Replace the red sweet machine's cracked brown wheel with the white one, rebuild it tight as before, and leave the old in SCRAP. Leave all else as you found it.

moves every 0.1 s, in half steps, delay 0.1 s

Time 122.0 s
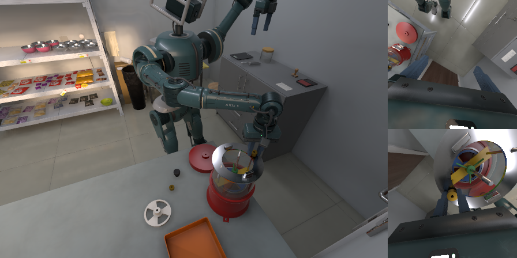C542 R556629361500600500400500494022e485579386 L580556495500600500569499572110e569529564

R500500500498396500500
R500500500500396500500e496496501
R500500500500420500500
R500500500500462498500
R500500500500490500500
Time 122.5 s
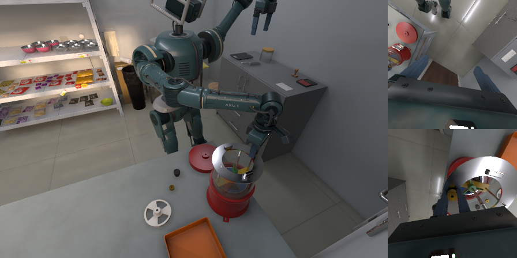C542 R556629361500600500438500421022e485579386 L580556495500600500569499572110e569529564

hold
hold
R500500500500500500511
hold
hold
hold
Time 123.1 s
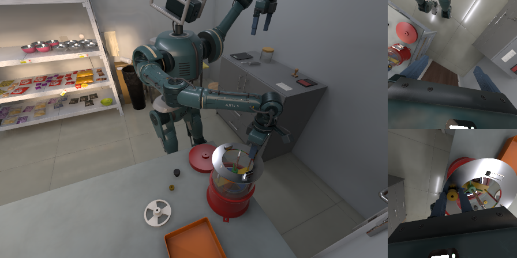C542 R556629361500600500440500420033e485579386 L580556495500600500569499572110e569529564

R500500500500524500500
R500500500500566500500
R500502500500594500500
R500502500500602500500e498496500
R500500500500602500500
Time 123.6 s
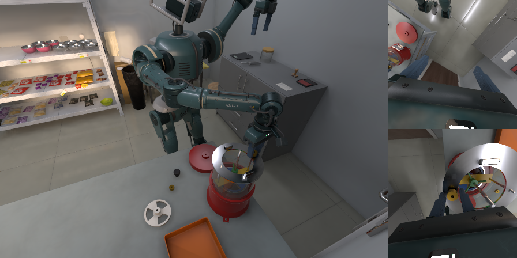C542 R556629361500600500412500452033e485580386 L580556495500600500569499572110e569529564

R500498500500604500500
R500500500500604500500
R500500500500604500500
R500500500500602500500e496498501
R500500500500602500500
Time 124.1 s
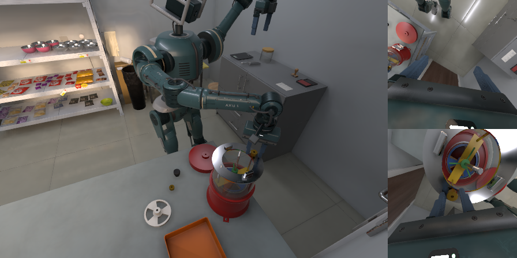C542 R556629361500600500412500547033e485579386 L580556495500600500569499572110e569529564

R500500500500604498500
R500502500502604498500e500496498
R500500498502604500500
R500498500502604500500
R500498500500604500500
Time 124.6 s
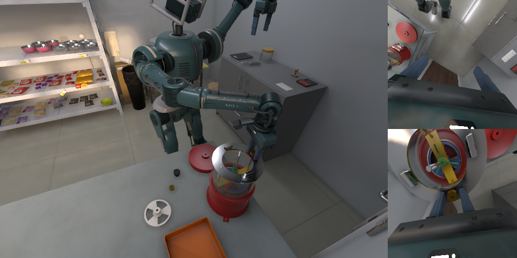C542 R556629361500600500489500599033e485579385 L580556495500600500569499572110e569529564

R498500500500604500500e498496498
R500500500500602500500
R500500500502602500500
R500502500502604500500
R500500500500604500500e496498501
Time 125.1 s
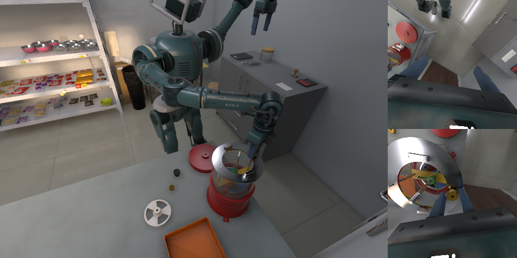C542 R556629361500600500577500564033e485579385 L580556495500600500569499572110e570529564

R500500500500604500500
R500500500500604500500
R500500500500602500500e498492502
R500500500500602498500
R500498500500602498500
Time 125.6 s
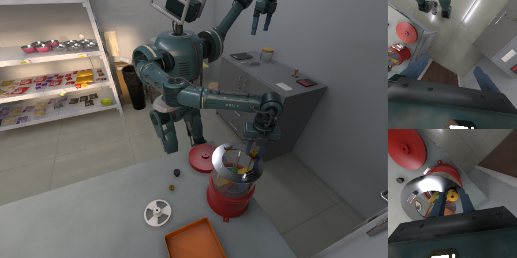C542 R556629361500600500596500471033e485578386 L580556495500600500569499572110e569529564

R500500500502602500500
R500502500502604500500
R500500500500604500500e500496500
R500500500500580500500
R500500500500538500500
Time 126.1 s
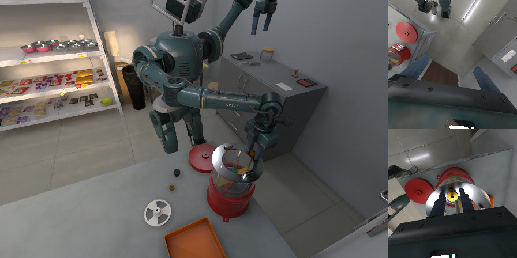C542 R556629361500600500529500404033e485578386 L580556495500600500569499572110e569529564

hold
hold
R500498500500498498467
hold
R500500500500500500500
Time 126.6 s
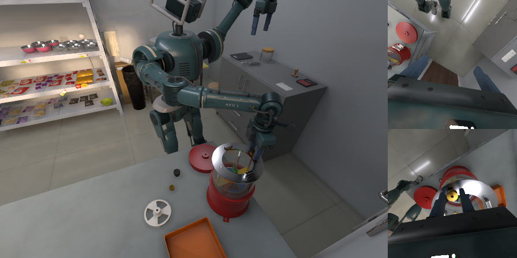C542 R556629361501600500513500401029e485578385 L580556495500600500569499572110e569529564

hold
R500500500500476500500
R500500500500436500500
R500500500498406500500
R500500500498398500500e504496499
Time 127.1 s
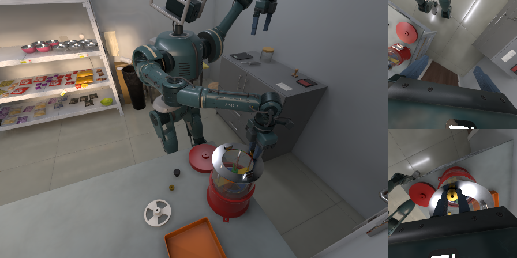C542 R556629361501600500535500406022e485578385 L580556495500600500569499572110e569529564

R500500500498396500500
R500500500498398500500
R500500500498396500500
R500500500498398500500e498500500
R500500500498398500500
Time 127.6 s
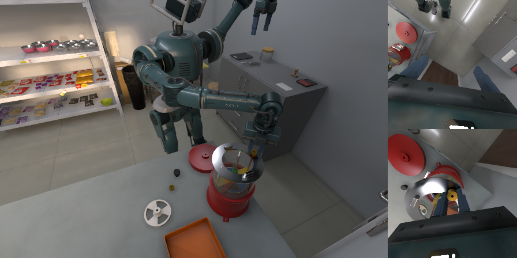C542 R556629361501600501597500477022e485579385 L580556495500600500569499572110e569529564

R500500500498396500500
R500500500498396500500e496498501
R500500500498396498500
R498500500498398498500
R498500500498396500500
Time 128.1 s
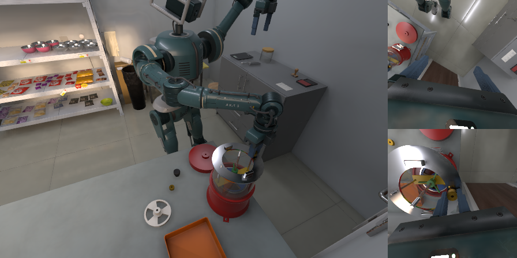C542 R556629361500600500574500568022e485578386 L580556495500600500569499572110e570529564

R498500500498396500500e496496499
R498500500498396500500
R498500500498396500500
R498500500498398500500
R498500500498396500500
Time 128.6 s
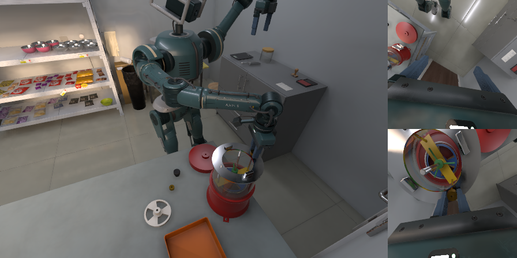C542 R556629361501600500484500599022e485579385 L580556495500600500569499572110e570529564

R498500500498396500500e502494500
R498500500498398500500
R498500500498396500500
R500500500498396500500
R500500500498398498500
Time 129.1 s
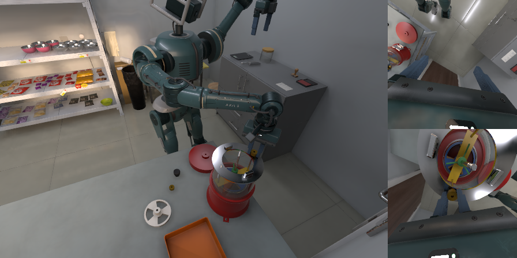C542 R556629361500600501409500542022e485579386 L580556495500600500569499572110e569529564

R500500498498398498500e496494499
R500500498498396498500
R500500500498398498500
R500500500498398498500
R500500500498420500500
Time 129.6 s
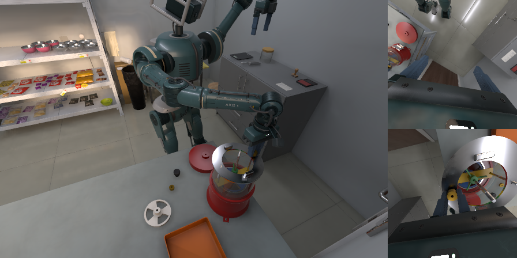C542 R556629361500600500414500448022e485579386 L580556495500600500569499572110e569529564

R500500500500462500500
hold
hold
R500500500500500500511
hold
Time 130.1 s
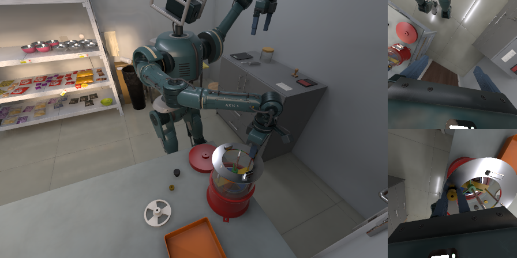C542 R556629361500600500439500421022e485580386 L580556495500600500569499572110e569529564

hold
hold
R500500500500506500500
R500500500500544500500
R500500500500582500500e500494500
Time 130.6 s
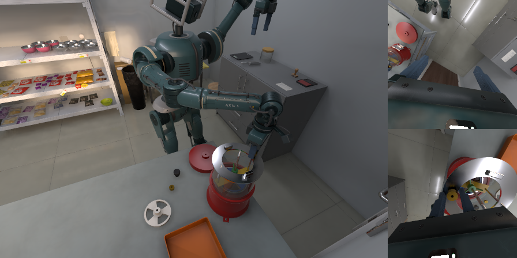C542 R556629361500600500437500422033e485580386 L580556495500600500569499572110e569529564

R500502500500600500500
R500500500500604498500
R500500500500602500500
R500500498500604500500e500498500
R500500500500604500500
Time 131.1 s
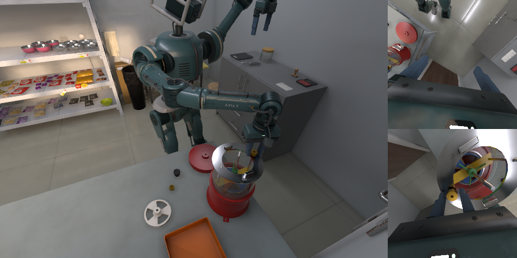C542 R556629361500600500400500500033e485579385 L580556495500600500569499572110e569529564

R500500500502602500500
R500502500502602500500e500496502
R500500500500602500500
R500498500500604500500
R500498500500604500500
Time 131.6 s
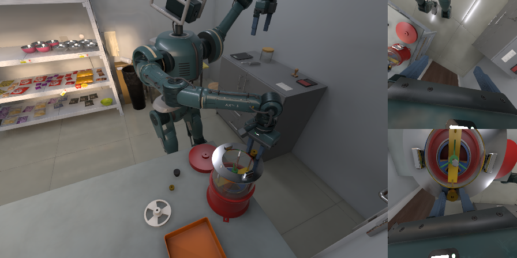C542 R556629361500600500444500583033e485579385 L580556495500600500569499572110e569529564

R500500500500604500500
R500500500502602500500e496496501
R500500500502604498500
R500500500500604500500
R500502500500602500500
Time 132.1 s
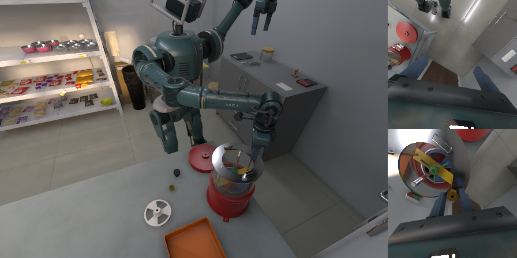C542 R556628361501600500538500592033e485578385 L580556495500600500569499572110e569529564

R500500500500602500500e498496500
R500500500502604500500
R500500500502604500500
R500502500500602500500e496498501
R500500500500602500500
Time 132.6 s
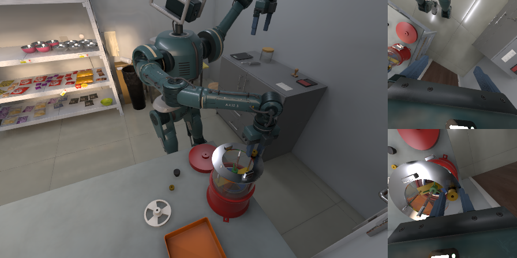C542 R556629361500600500598500519033e485579386 L580556495500600500569499572110e570529564

R500498500500604500500
R500500500500598500500e498494502
R500500500500558500500
R500498500500520498500
hold
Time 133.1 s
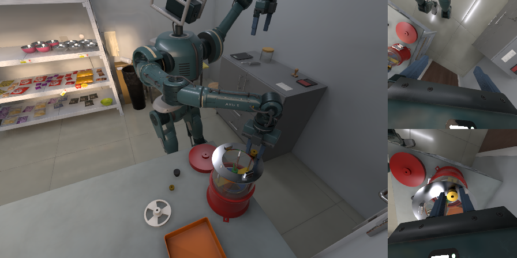C542 R556629361500600500580500440033e485578386 L580556495500600500569499572110e569529564

R500500500500500500467
hold
hold
hold
R500500500500492500500
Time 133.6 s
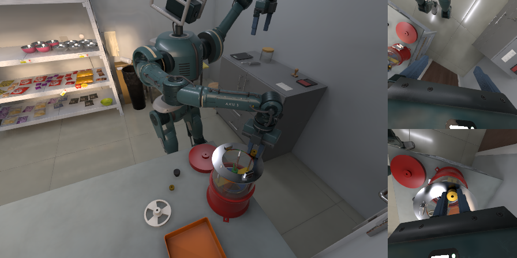C542 R556629361500600500579499439023e485577386 L580556495500600500569499572110e569529564

R500500500500456500500
R500500500500418500500
R500500500500400500500
R500500500500398500500
R500500500498398500500e498498498
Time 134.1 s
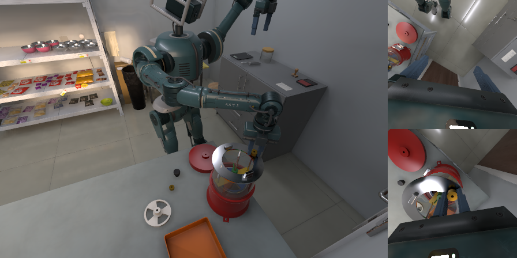C542 R556629361501600500599499486022e485578386 L580556495500600500569499572110e569529564

R500500500498396500500
R500500500498396500500
R500500500498396500500
R500500500498398500500e500496500
R500500500498396500500
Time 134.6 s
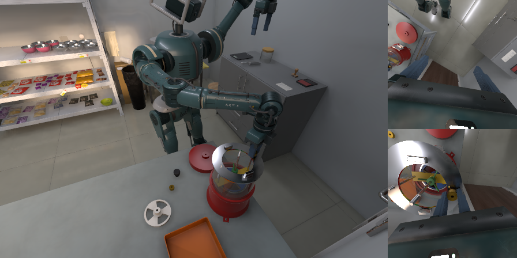C542 R556629361501600500567499574022e485579385 L580556495500600500569499572110e570529564

R500500500498396500500
R500500500498396500500
R500500500498398500500e498498500
R500500500498398500500
R500500500498398500500
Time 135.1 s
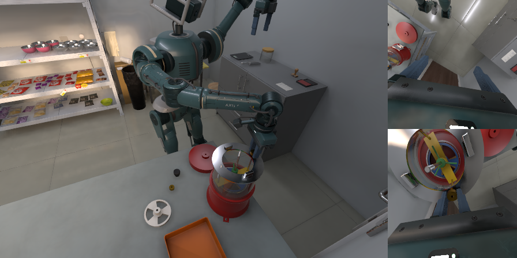C542 R556628361500600501475500597022e485579386 L580556495500600500569499572110e569529564

R500500500498396498500
R500500500498396498500e493496497
R500500500498398498500
R500500500498398498500
R500500500498396498500
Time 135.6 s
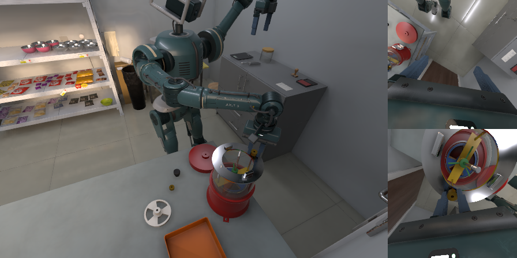C542 R556628361500600500406500533022e485579386 L580556495500600500569499572110e570528564

R500500500498396498500
R500500500498396498500e500494498
R500500500500398500500
R500500500500406502500
R500496500500440500500
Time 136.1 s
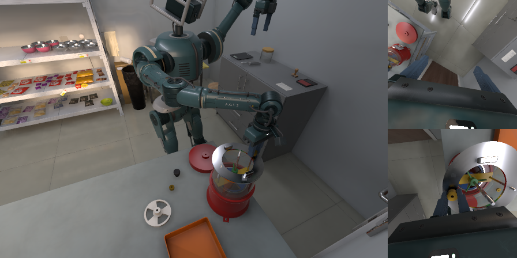C542 R556628361501600500420500440022e485579386 L580556496500600500569499572110e569530564

R500494500
R500494500
R500496500500500500500
hold
R500500500
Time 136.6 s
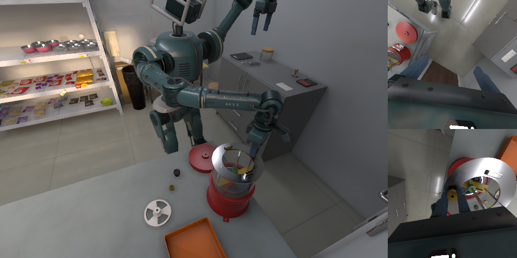C542 R556628361501600500439500421022e485579386 L580556495500600500569499572110e569529564

R500496500
R500472500
R498444500
R488430500500508500500
R475430498500514500500
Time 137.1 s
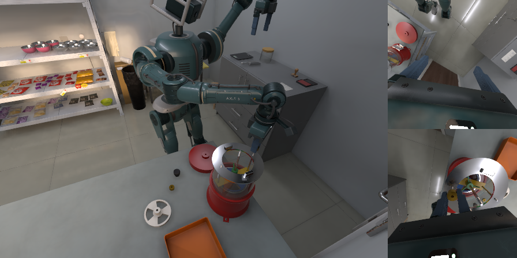C542 R555619361501600500438500421022e485576386 L580556495500600500569499572110e569529564

R463450496500514500500e463470483
R453474495500514502500
R434488492500522502500
R416496491500530500500
R405508488502532500500
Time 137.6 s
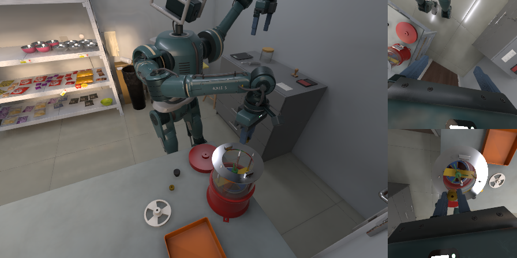C542 R542610360500600499425500434022e474570381 L580556495500600500569500572110e569529564

R399522489502532500500
R401536489500534500500
R405544490500534502500e403522491
R409554490502530502500e409522498
R411560489502528500500e412526504
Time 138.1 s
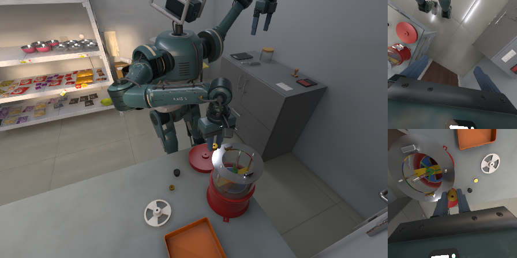C542 R515618357500600499408500460022e446575374 L580556495500600500569500572110e570529564

R418562491500530500500e418526509
R422560492500532500500e423520514
R422562492500534500500
R422566492500534500500
R420568492500534500500
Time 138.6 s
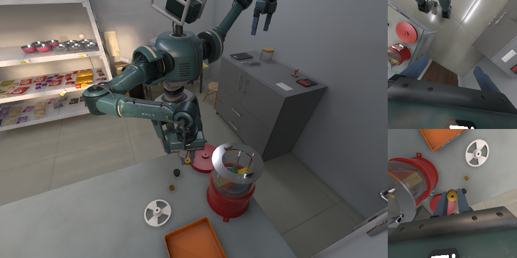C542 R492635354501600499401501490022e423582377 L580556495500600500569500572110e569529564

R420570490500534500500
R422568490500532500500
R420570490500532500500
R420570492500532500500
R420570492500532500500
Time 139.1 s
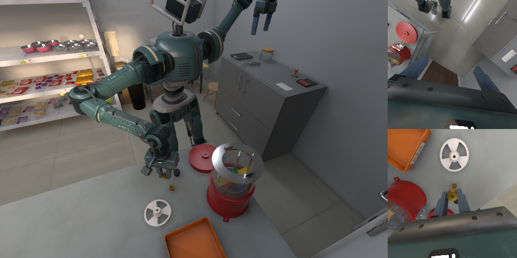C542 R470655352501600499402501522022e406587384 L580556495500600500569499572110e569529564

R418570492500532500500
R420570490500534500500
R420570490500534500500
R420568490500532500500
R420570492500532500500
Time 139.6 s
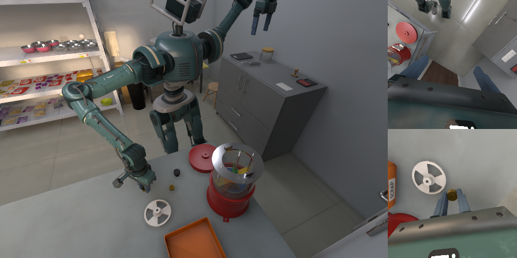C542 R448674349500600499414501551022e396587391 L580556495500600500569499572110e569529564

R422568492500532500500
R434558492500526500500
R450542494500520500500
R473524498500512500500
R492506499
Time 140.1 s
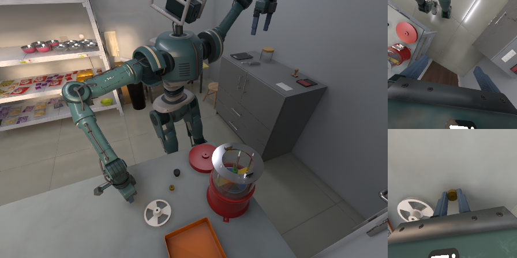C542 R430690347500600499429501570022e394588393 L580556495500600500569499572110e569529564

hold
hold
R500512502
R500524502
R500524502500500502500
R500514502500500502516
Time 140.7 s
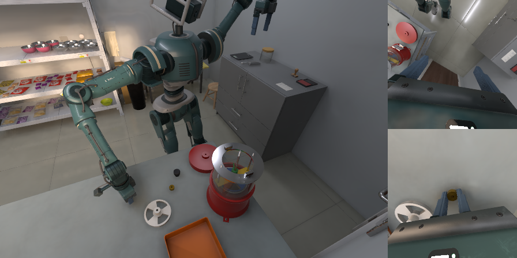C542 R430693347500600499429501571022e395589392 L580556495500600500569499572110e569529564

R500506500
hold
hold
hold
hold
R500474500
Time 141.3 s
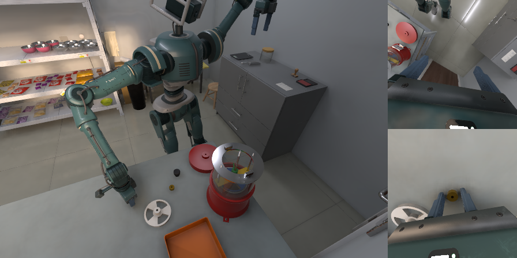C542 R430695347500600500429500571038e396590391 L580556495500600500569499572110e569529564

R502446502500500500490
R519430505
R540426508500502500500
R560428511500506500500
R571432515500510500500
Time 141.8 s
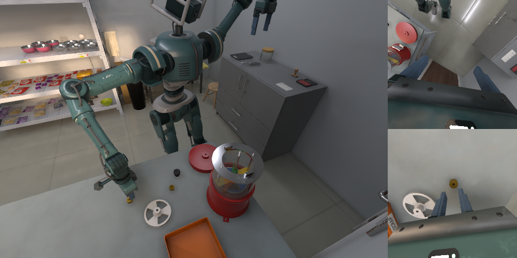C542 R434681348500600499430500571028e391586395 L580556496500600500569499572110e569529564

R580434518500510500500
R582436518500508500500
R583436515502508500500
R581436516502510500500
R582436518500510500500e538498468
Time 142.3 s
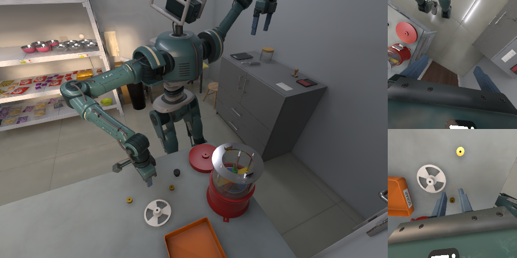C542 R455662353500600499436500577028e395587392 L580556495500600500569499572110e569529564

R582438518500508500500e543494467
R584436517500508498500e547492464
R582436518502508500500
R582436518502508500500
R582438518500508500500
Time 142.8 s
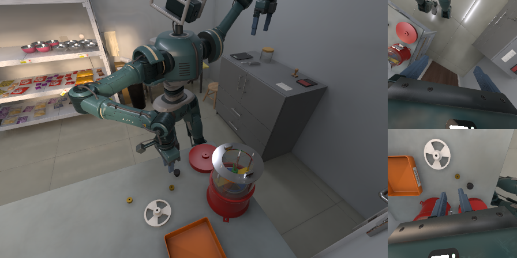C542 R478644358500600499443500582028e408585383 L580556495500600500569499572110e569529564

R582438518500508500500
R584438517500510500500
R586440517500510500500e581476477
R588444519500510500500e582472483 Le500500500
R590450518500510498500e585474489
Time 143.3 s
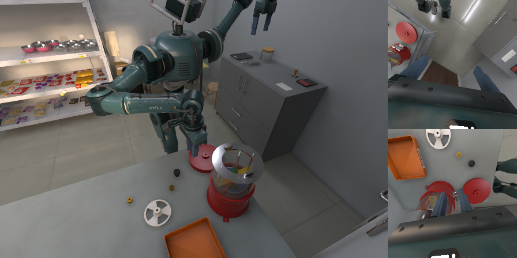C542 R501627363499600500451500587028e429581376 L580556495500600500569499572110e570528564

R592456520500508500500e588480494
R596468520500508500500e593482500
R594484520500508500500e590486506
R573500515500506498500e568494508
R550512510500504498500
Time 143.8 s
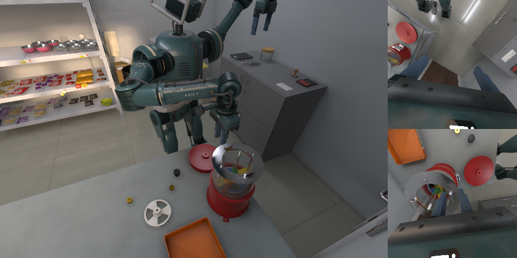C542 R527617368499600500458500591028e454575375 L580556495500600500569499572110e569529564

R525512504
hold
hold
hold
hold
R500520498
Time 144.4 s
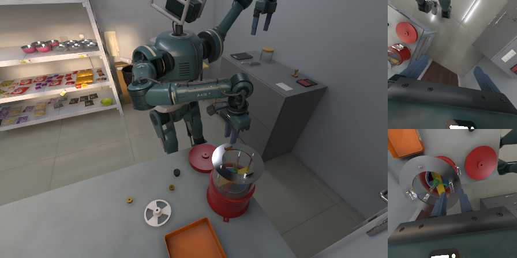C542 R534619370500600500460500592028e460576376 L580556495500600500569499572110e569529564

R500538498
R500542498
R500538498
R498530498
R500520498
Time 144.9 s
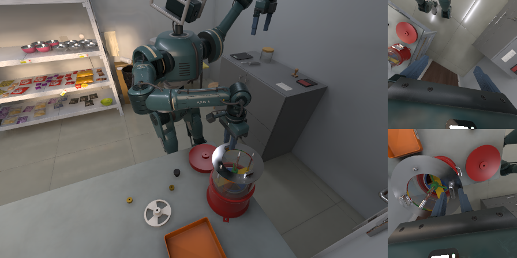C542 R534627369500600500460500592028e460580376 L580556495500600500569499572110e569529564

R500510500
R500504500
hold
R500500500500500500472
hold
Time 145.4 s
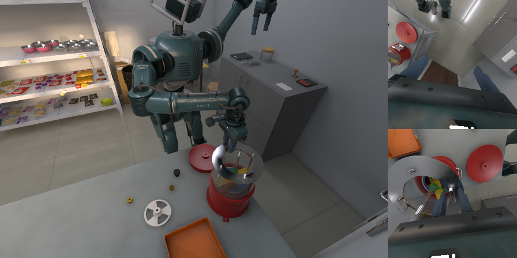C542 R533630369500600500460500592028e459581375 L580556495500600500569499572110e569529564

hold
hold
hold
hold
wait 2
R500474500
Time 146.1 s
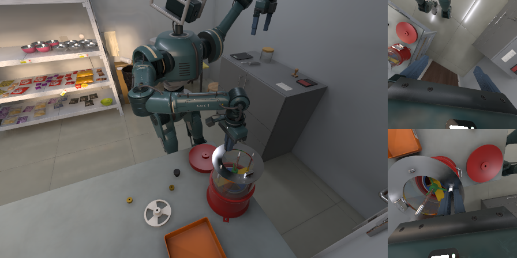C542 R533630369500600500460500592009e459581375 L580556495500600500569499572110e569529564

R500446500
R502418500500500500500e507460505
R500400500e511448508
R499392504
R495400509
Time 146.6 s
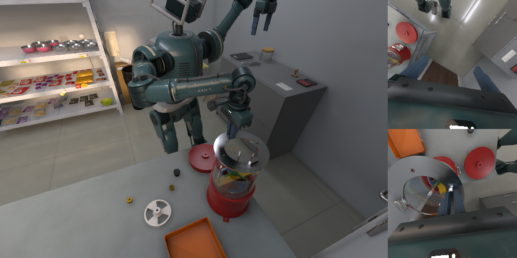C542 R534611369500600500460499592009e461573376 L580556495500600500569499572110e569529564

R493424519e497460509
R486456530e487462506
R478486552e472480500
R469510572e465496495
R463524585
